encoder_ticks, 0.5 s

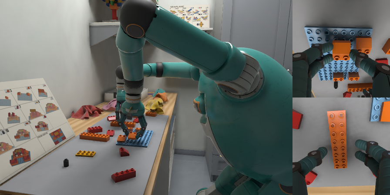R joints 105 60 -71 99 90 -88 -26, 531 -150 57, 0 1 -100, 1 100 1, 50, tips 0 -34 145, 12 33 147, -12 33 147. L joints 141 60 -119 124 -82 42 82, 430 72 54, 6 -23 -97, 100 -2 7, 27, tips 0 22 145, 12 -22 147, -12 -21 147. Torso joints 365. Base. Camera 259 883 338, 14 -98 -16, -99 -14 1
3238,2730,1244,3177,3069,1049,1748,50,0,-34,145,12,33,147,-12,33,147,3654,2733,697,3459,1112,2525,2985,27,0,22,145,12,-22,147,-12,-21,147,365,0,0,2048

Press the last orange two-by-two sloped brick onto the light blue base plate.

3238,2729,1244,3175,3069,1049,1747,50,0,-34,145,12,33,147,-12,33,147,3629,2724,691,3453,1094,2511,2988,11,0,10,141,12,-11,144,-12,-10,143,365,0,0,2048
